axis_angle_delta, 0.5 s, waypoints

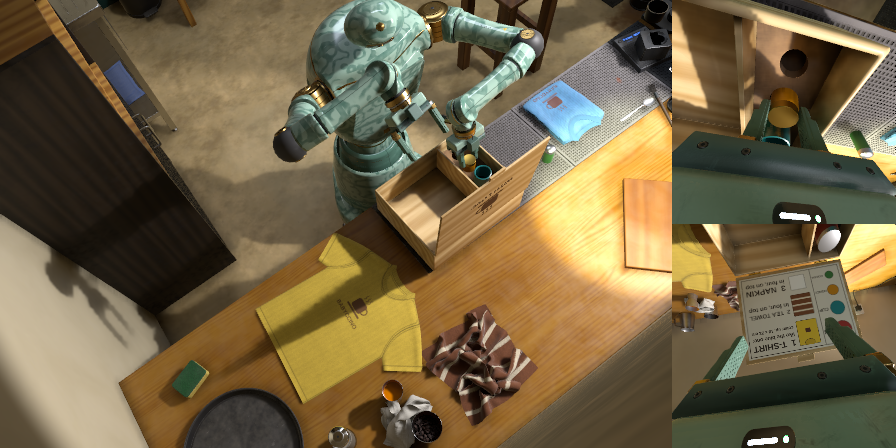R 500 -113 399, 74 9 -67, -11 99 1, 109. L 483 62 113, 22 0 -98, 1 100 0, 39. Base. Camera 1142 -649 1650, -43 15 -89, 58 80 -15

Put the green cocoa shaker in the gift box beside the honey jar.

right position: 0.0 0.0 0.0
left position: 0.0 0.0 0.4; gripper: 5.4
base: 0.0 0.0 0.0
